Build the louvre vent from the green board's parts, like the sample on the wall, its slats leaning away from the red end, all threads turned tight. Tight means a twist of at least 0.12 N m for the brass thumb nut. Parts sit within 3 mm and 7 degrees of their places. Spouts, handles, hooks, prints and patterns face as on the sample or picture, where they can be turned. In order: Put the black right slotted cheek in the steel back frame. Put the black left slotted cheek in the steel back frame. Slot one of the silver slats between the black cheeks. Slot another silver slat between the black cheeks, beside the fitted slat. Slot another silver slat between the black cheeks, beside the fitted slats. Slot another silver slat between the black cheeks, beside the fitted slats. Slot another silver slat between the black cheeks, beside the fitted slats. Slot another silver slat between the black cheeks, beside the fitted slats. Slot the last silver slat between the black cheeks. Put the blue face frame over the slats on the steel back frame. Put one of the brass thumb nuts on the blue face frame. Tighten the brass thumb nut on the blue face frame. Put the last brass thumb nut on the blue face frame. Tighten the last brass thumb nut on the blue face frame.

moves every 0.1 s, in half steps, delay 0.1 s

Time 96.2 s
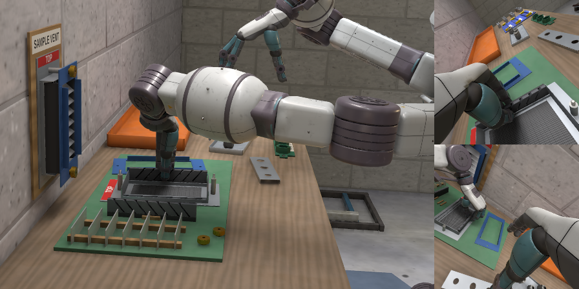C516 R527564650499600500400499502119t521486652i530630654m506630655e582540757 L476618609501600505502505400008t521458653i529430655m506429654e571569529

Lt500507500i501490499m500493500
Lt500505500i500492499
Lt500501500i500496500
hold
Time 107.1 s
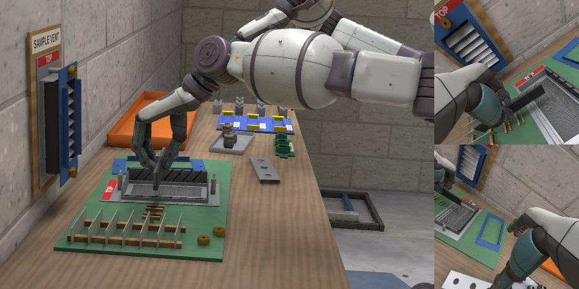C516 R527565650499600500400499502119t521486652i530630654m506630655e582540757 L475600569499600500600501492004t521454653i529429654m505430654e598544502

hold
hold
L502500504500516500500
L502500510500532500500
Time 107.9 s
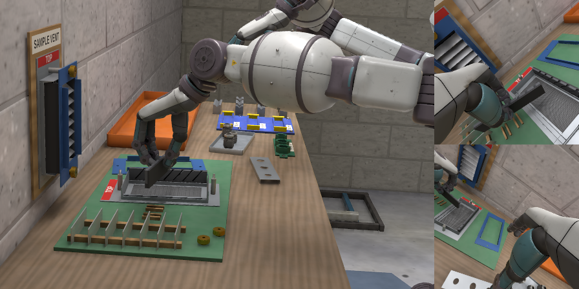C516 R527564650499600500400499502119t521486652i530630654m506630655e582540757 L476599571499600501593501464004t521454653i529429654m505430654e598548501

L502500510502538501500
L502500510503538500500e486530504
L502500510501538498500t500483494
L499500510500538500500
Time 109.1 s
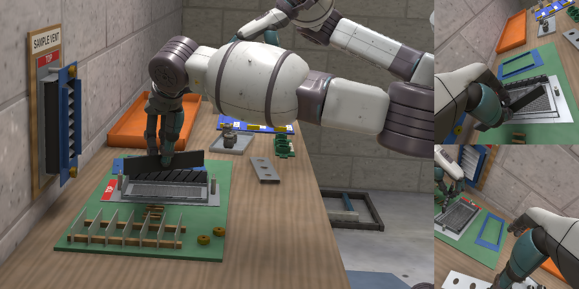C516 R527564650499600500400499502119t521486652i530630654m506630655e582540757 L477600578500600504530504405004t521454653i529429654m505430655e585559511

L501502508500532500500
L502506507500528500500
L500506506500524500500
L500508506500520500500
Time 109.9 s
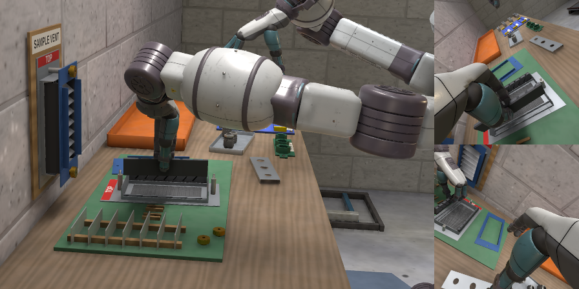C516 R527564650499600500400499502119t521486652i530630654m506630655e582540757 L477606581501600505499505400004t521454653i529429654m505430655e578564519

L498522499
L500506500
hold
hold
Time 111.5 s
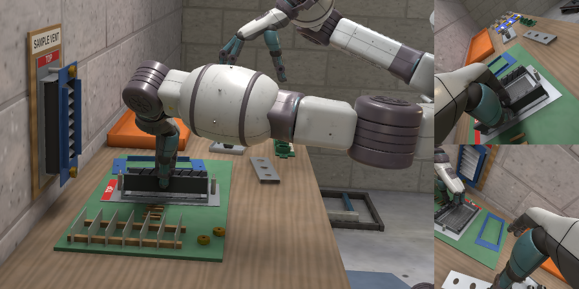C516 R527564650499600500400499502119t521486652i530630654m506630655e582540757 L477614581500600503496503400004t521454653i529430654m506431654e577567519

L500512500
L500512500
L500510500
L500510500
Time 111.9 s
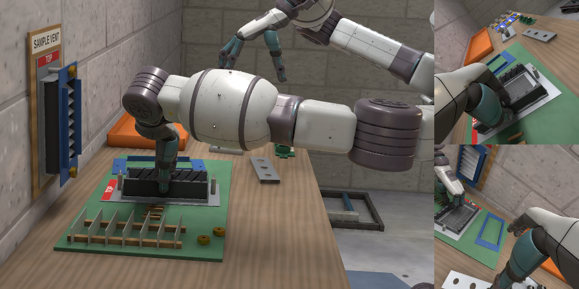C516 R527564650499600500400499502119t521486652i530630654m506630655e582540757 L477616581500600503496503400004t521454653i529430654m506431654e577568519

L500510500
L500508500
L500504500
hold
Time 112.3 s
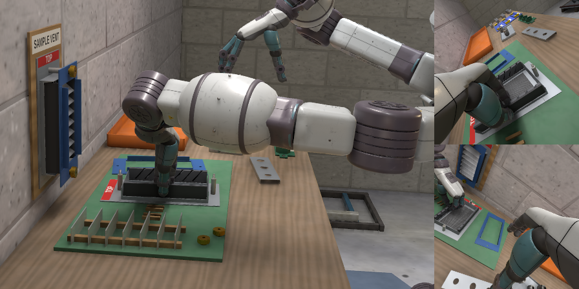C516 R527564650499600500400499502119t521486652i530630654m506630655e582540757 L477618581500600503496503400004t521454653i529430654m506431654e577569519

hold
Lt500487496i500508497m501505497
Lt500496499i500503499m500502499
Lt500501500i500499500m500499500
hold
Lt500501500i500499500m500499500
Li500499500m500499500
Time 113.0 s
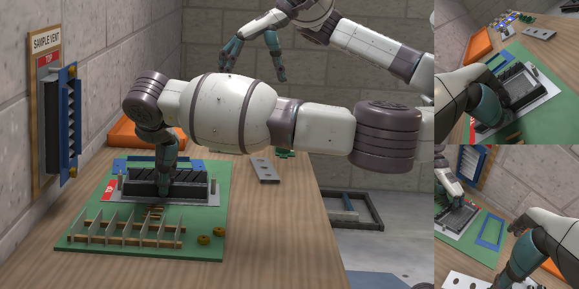C516 R527564650499600500400499502119t521486652i530630654m506630655e582540757 L477618581500600503496503400008t521457653i529428654m506429654e577569519

Lt500503500i500497500m500497500
Lt500506500i500494500m500493500
hold
Lt500503500i500497500
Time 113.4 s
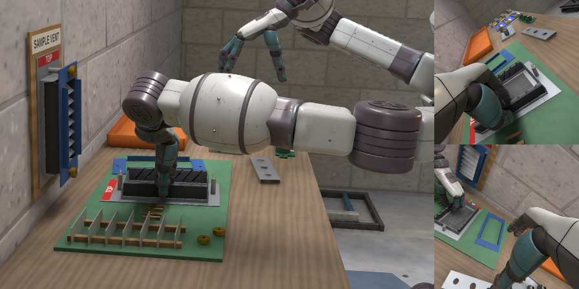C516 R527564650499600500400499502119t521486652i530630654m506630655e582540757 L477618581500600503496503400018t521461653i529423654m506423654e577569519

hold
hold
L500484500
L498462499t500498500i501501500m500502500
L495438493500494500500t500496500i501504500m500505500
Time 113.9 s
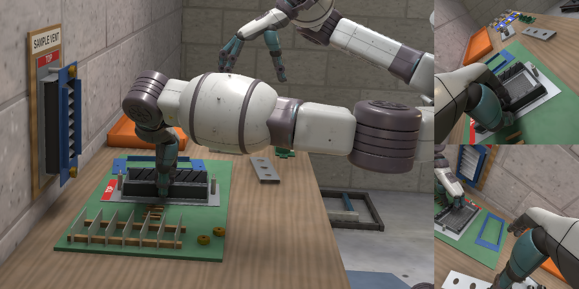C516 R527565650499600500400499502119t521486652i530630654m506630655e582540757 L477614581500600503496503400019t521462653i529422654m506422655e577567519

L491432486500488500500t501496499i500502499m500501499
L481448473502476501500t500499500i499500500m500501500
L473474464502468501500t500499500i500502500m500501500
L470494458500464500500t501496499i500503500m500503500
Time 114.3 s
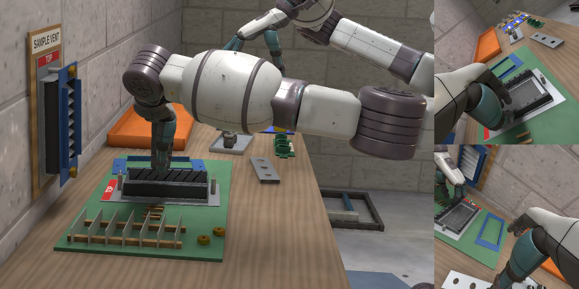C516 R527564650499600500400499502119t521486652i530630654m506630655e582540757 L474603576499600503513503401014t521459653i529424654m506424654e579562517

L469500460500462500500t500501500i500499500m500501500
L468502461502462501500i500499500
L470500461500462503500t500496499i500503499m500501499
L472500459500462503500t500501500i500500501m500500501
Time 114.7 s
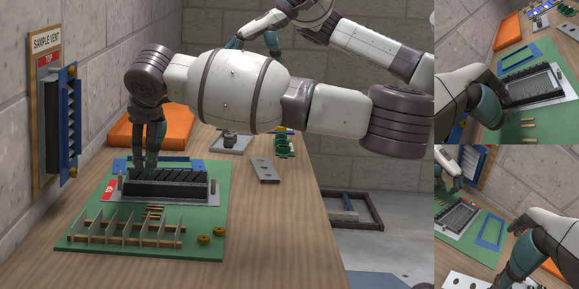C516 R527564650499600500400499502119t521486652i530630654m506630655e582540757 L467604567499600503540504408012t521458652i530426654m506426654e582561513

L470500461500464503500t500499500i500499500m500501500
L469502460502464501500t501495499i500503499m500503499e513504485
L469502460502462501500t500503501i501500500m500500499
L470504461500462503500t500497499i500503499m500501499
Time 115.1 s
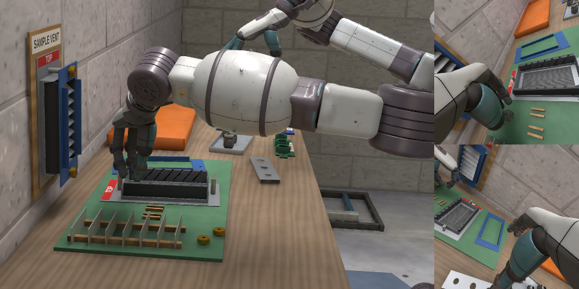C516 R527565650499600500400499502119t521486652i530630654m506630655e582540757 L461604559498600504561505421007t522455652i530427654m506428654e585560510

L470498461500464503500t501493498i500506499m500502500
L470500461500464503500t501489497i499507498m500503499
L470502461499462502500t501492498
L470504461499462502500t499508503i500494502m500497501
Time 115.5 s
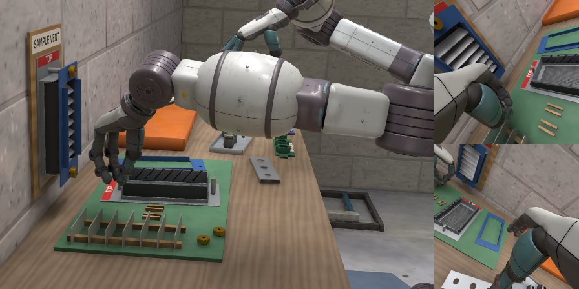C516 R527564650499600500400499502119t521486652i530630654m506630655e582540757 L454604549496600503583505444000t522448650i529432653m506430653e586558509

L469500460500462503500
L470502461500464503500
L470502461499464502500
L470502461499464502500
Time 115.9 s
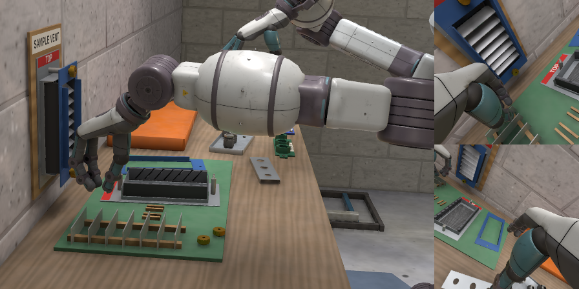C516 R527564650499600500400499502119t521486652i530630654m506630655e582540757 L447604540494600502595506469010t521457653i530426655m506427654e586555510

L471508464499464502500
L475520471500470500500
L480530474500476500500
L488538484499486502500
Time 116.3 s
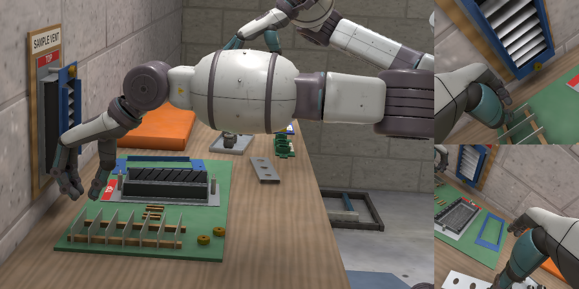C516 R527564650499600500400499502119t521486652i530630654m506630655e582540757 L442608533494600502599506491010t521457653i530426655m506427654e584554513

L495536493499494502500
L498522499
hold
hold
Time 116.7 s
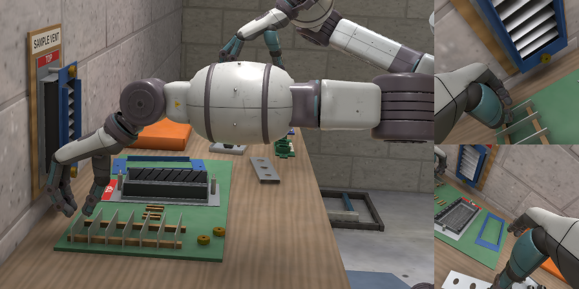C516 R527564650499600500400499502119t521486652i530630654m506630655e582540757 L441613532494600501600507494010t521457653i530426655m506427654e583555513

hold
L502510501
L502520501500498500500
L500524500
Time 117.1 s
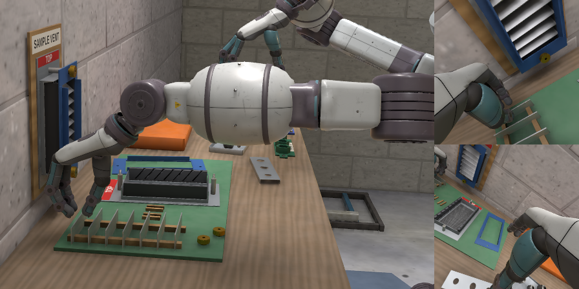C516 R527564650499600500400499502119t521486652i530630654m506630655e582540757 L441615533494600501600507494010t521457653i530426655m506427654e584556513

L499520502
L499512502
hold
hold
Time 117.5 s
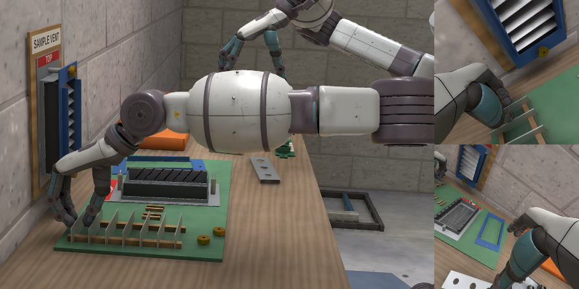C516 R527564650499600500400499502119t521486652i530630654m506630655e582540757 L441618533493600501600507495010t521457653i530426655m506427654e583557513

Lt500497500i500502500m500501500
Lt500494500i500505500m500504500
Li500505500
Lt500495500i500505500m500504500
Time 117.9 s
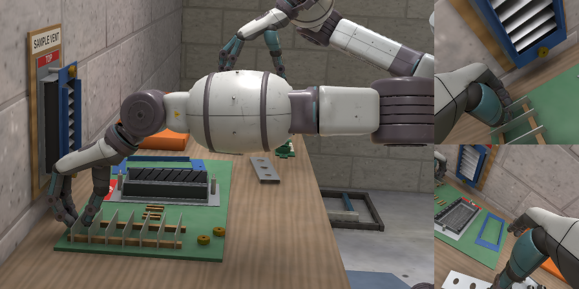C516 R527564650499600500400499502119t521486652i530630654m506630655e582540757 L441618533493600501600507495002t522453654i530430655m506430654e583557513

Lt500495500i500506500m500504500
Lt500500499i500503500m500504501
Lt500497499i500502499m500500499
Lt501492497i500504498m500500499
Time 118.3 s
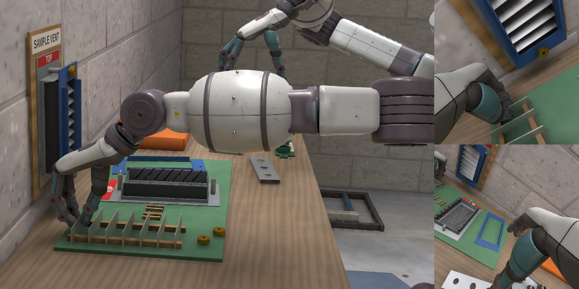C516 R527564650499600500400499502119t521486652i530630654m506630655e582540757 L441618533493600501600507495000t521453654i530433655m506433655e583557513

Lt501487496i500506497m500501498
L500498500t501487496i500508497m500503499
L500482500
L502462501
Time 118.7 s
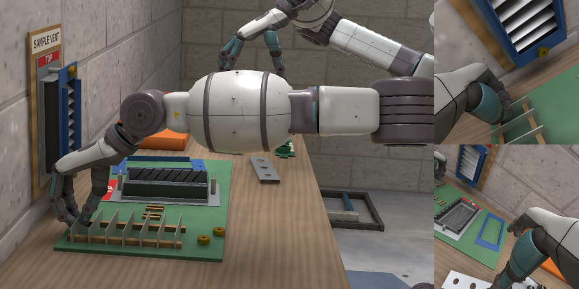C516 R527565650499600500400499502119t521486652i530630654m506630655e582540757 L441615533493600501600507495000t522450653i530433655m505432654e583556513

L506438511497498503500
L513428525498498509500m501504498e522466484
L529444555498498517500e540464466
L548476582497496524500e552464455
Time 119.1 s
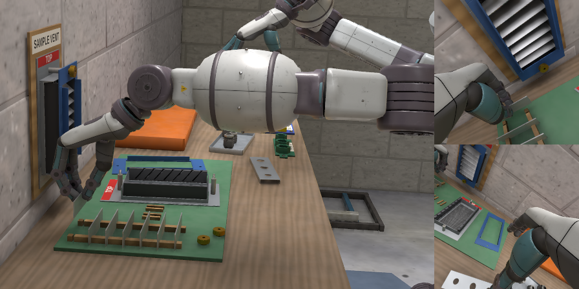C516 R527564650500600500400500502119t521486652i530630654m506630655e582540757 L445603541484599498599516496000t522450653i530433655m506432654e588549510

L556496597498496530500e547474459
L556502600498498530500e537490466
L555504601498498530500e525506474
L554504603498496530500e513518482
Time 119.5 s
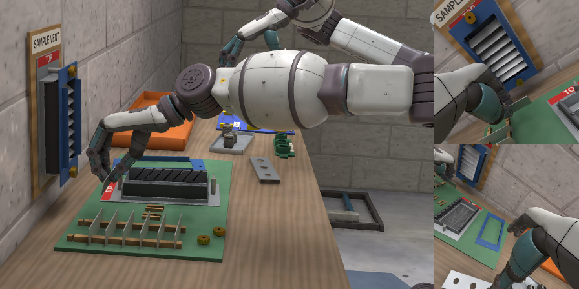C516 R527565650500600500400500502119t521486652i530630654m506630655e582540757 L456602563461592495592539498000t522450653i530433655m506432654e597546502

L552504601498496530500e501528490
L552502598498496530500
L551504597498496530500
L547504592498496530500
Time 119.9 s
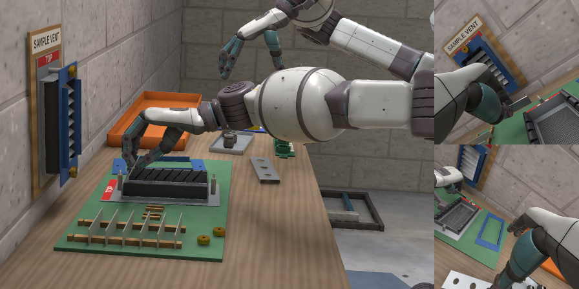C516 R527564650499600500400499502119t521486652i530630654m506630655e582540757 L465602581444582492583556500000t522450653i530433655m506432654e596552501

L538510575497496524500
L527518558497498519500
L514528533498498511500
L505532512
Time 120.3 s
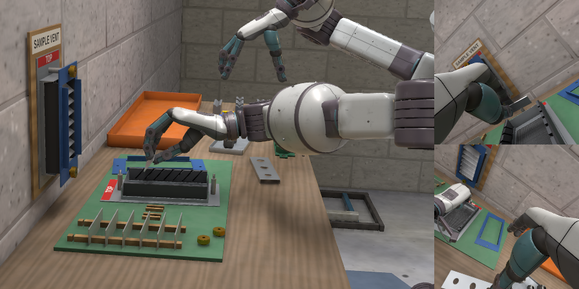C516 R527564650499600500400499502119t521486652i530630654m506630655e582540757 L471606595432573490573568500000t522450653i530433655m506432654e590557505

L502522501
hold
L500500500
hold
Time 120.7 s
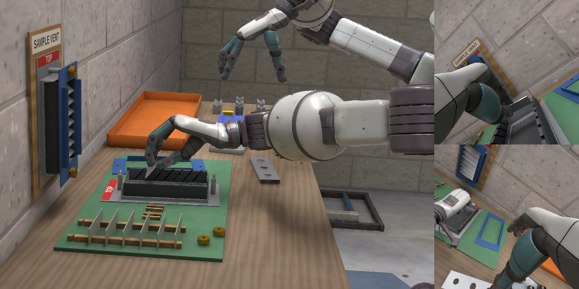C516 R527564650499600500400499502119t521486652i530630654m506630655e582540757 L471608595432573490573568500000t522450653i530433655m506432654e590558506

L499500502502500501500
L496504499502498504500
L493506499503496505500
L492508501
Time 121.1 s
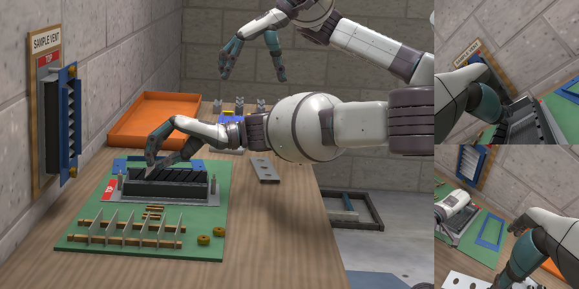C516 R527564650499600500400499502119t521486652i530630654m506630655e582540757 L471608595431571490571570502000t522450653i530433655m506432654e589559506

L492508501502498501500
L493508502
L495508503
L495508503502502501500
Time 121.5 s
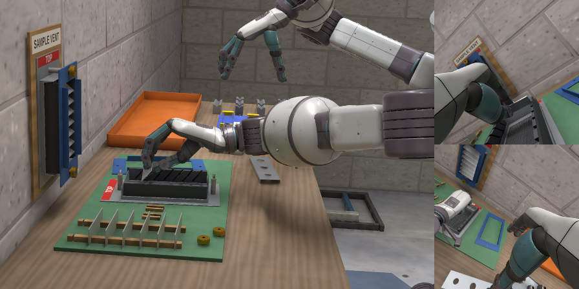C516 R527564650499600500400499502119t521486652i530630654m506630655e582540757 L469610595430571490571570503000t522450653i530433655m506432654e588560507

L494510500
L494508495506504500500
L494506495508506499500
L495506493507506501500
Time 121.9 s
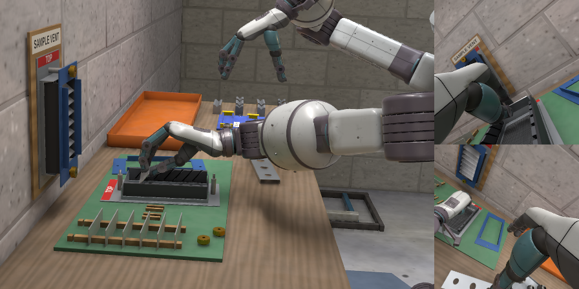C516 R527564650499600500400499502119t521486652i530630654m506630655e582540757 L467612595430571495571570504000t522450653i530433655m506432654e588562506

L494508495507506501500
L493508496
L493508499t502489496
L495508503
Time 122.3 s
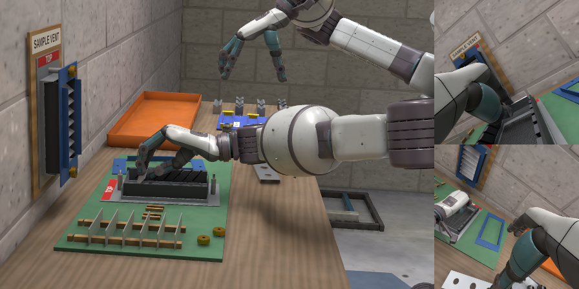C516 R527564650499600500400499502119t521486652i530630654m506630655e582540757 L466613594429571499571571504000t522450653i530433655m506432654e589564505

L493508502
L494508500
L494508498
L493508499
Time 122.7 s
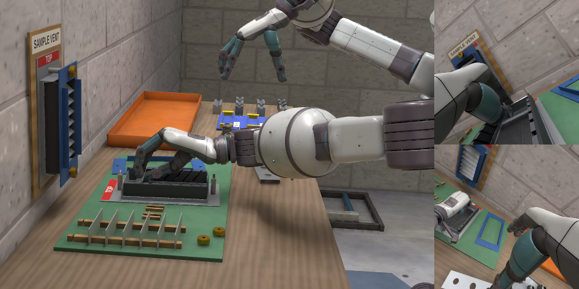C516 R527564650499600500400499502119t521486652i530630654m506630655e582540757 L465615594430571499571570504000t522450653i530433655m506432654e588564506

L494506500
L497504500
hold
hold
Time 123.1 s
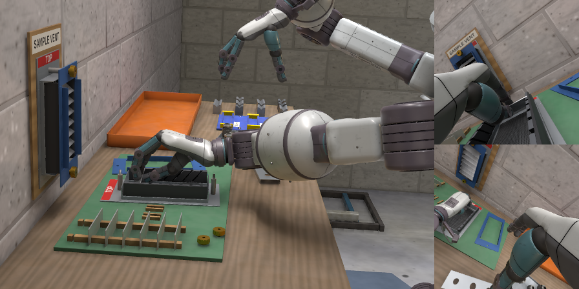C516 R527564650499600500400499502119t521486652i530630654m506630655e582540757 L464616594429571499571571504000t522450653i530433655m506432654e588565506

hold
Lt501495499i499504499m500502499
Lt500501500i500501500m500501500
Li500499500m500499500
hold
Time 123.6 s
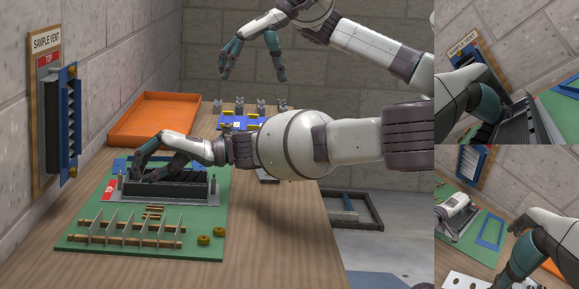C516 R527564650499600500400499502119t521486652i530630654m506630655e582540757 L464616594429571499571571504000t522452653i530432655m506431654e588565506

Lt500500499i500499500m500498500
Lt500501500i500498500
Lt500505500i500494500m500495500
Lt500505500m500496500
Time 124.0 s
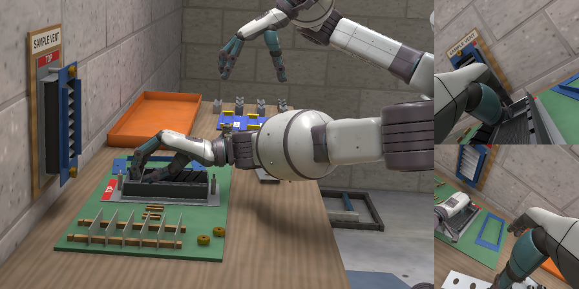C516 R527564650499600500400499502119t521486652i530630654m506630655e582540757 L464616594429571499571571504006t522455653i530428655m506428654e588565506

Li500496500m500498500
Li500499500
hold
hold
L506484500
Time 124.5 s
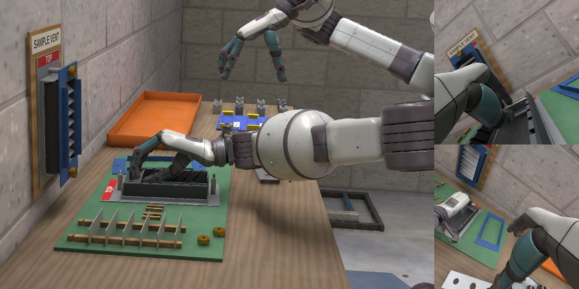C516 R527564650499600500400499502119t521486652i530630654m506630655e582540757 L464616594429571499571571504010t522457653i530426655m506427654e588565506

L513468498
L514450483500500494500e524474479
L509446465501502487500e532466472
Re500500500 L491460437500504479500m500499500e539460470
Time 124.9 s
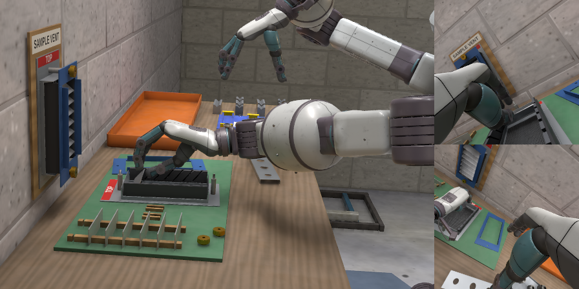C516 R527564650499600500400499502119t521486652i530630654m506630655e582540757 L466606589434575499575566503011t522457653i530426655m506427654e592560502

L473482413498504472500e539456473
L465494400499504467500e533458481
L464496402499504467500e524456491
L464492402499504467500e516452500
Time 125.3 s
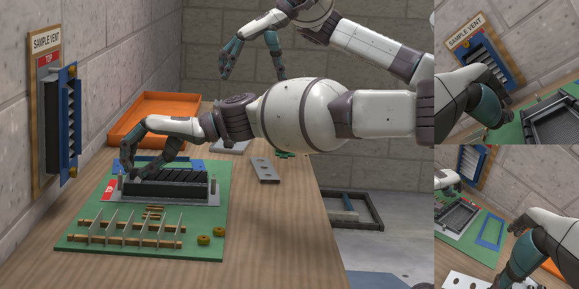C516 R527564650499600500400499502119t521486652i530630654m506630655e582540757 L461605571451587500587549501011t522457653i530426655m506426654e599551498

L464494402499504467500e505456510
L464492402499504467500e495478512
L464496402499502467500e483494517
L462498403498502469500e473506522
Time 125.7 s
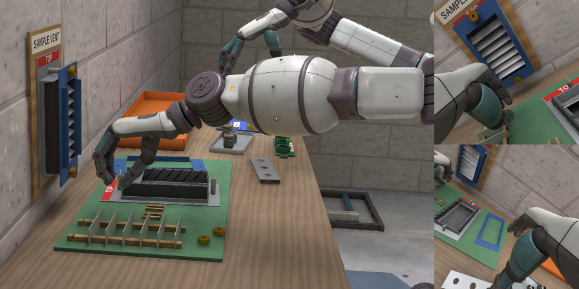C516 R527564650499600500400499502119t521486652i530630654m506630655e582540757 L454605549474596501596526498011t522457653i530426655m506426654e598545501

L464500410497504470500
L474518432498504477500
L483530453500502484500
L493538475498502490500
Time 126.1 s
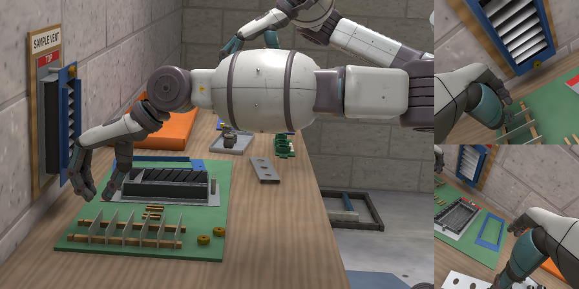C516 R527565650499600500400499502119t521486652i530630654m506630655e582540757 L449608534491600501600509496011t522457653i530426655m506426654e592549506

L498534490
L501520498
L500506500
hold
